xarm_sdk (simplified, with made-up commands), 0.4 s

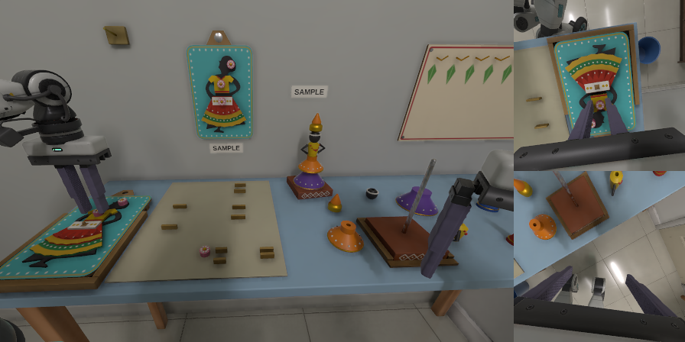R 440 -95 95, 0 0 -100, 0 -100 0, 128. L 235 594 50, 0 0 -100, -62 79 0, 29. Base. Head 36 26. Camera 144 54 334, 73 53 -44, 59 -81 0
right.set_servo_cartesian([439.9, -94.8, 94.8, -180.0, 0.0, -0.1])
right.set_gripper_position(850)
left.set_servo_cartesian([234.7, 594.2, 49.7, 180.0, 0.0, -141.9])
left.set_gripper_position(191)
base.move(0.0, 0.0, 0.0)
head.move(35.9, 26.0)

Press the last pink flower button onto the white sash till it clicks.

right.set_servo_cartesian([439.8, -94.7, 94.8, -180.0, 0.0, -0.1])
left.set_servo_cartesian([251.0, 541.7, 87.6, 180.0, -0.1, -128.9])
